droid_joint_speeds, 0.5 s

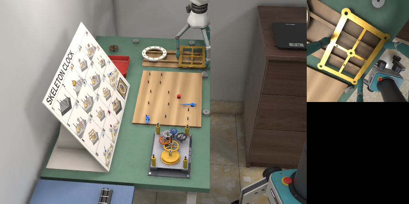R joints 104 84 -112 110 -94 78 40, 409 -405 21, 0 0 -100, -97 25 0, 124, tips 0 -73 200, 53 38 199, -53 38 199. Torso joints 304. Base. Camera 770 931 946, -10 -76 -65, -99 15 -2

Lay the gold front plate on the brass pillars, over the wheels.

[0.20, -0.44, -0.09, 0.06, 0.15, 0.03, 0.46, 0.38, 0.000, 0.000, 0.000, 0.000, 0.000, 0.000, 0.000, 0.000, 0.000, -0.003, 0.000, 0.000, 0.000]
